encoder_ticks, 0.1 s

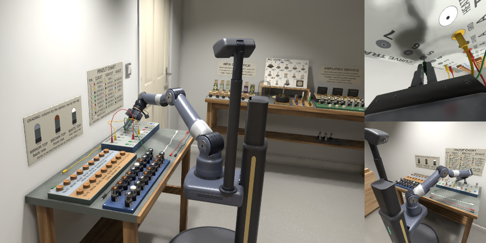R joints 38 63 35 42 88 -100, 645 -264 80, 35 57 -75, -85 52 0, 10. Torso joints 378. Base. Camera -168 1675 767, 21 -93 -29, -97 -23 3
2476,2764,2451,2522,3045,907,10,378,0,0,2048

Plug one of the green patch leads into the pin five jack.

2476,2768,2455,2522,3038,902,0,378,0,0,2048
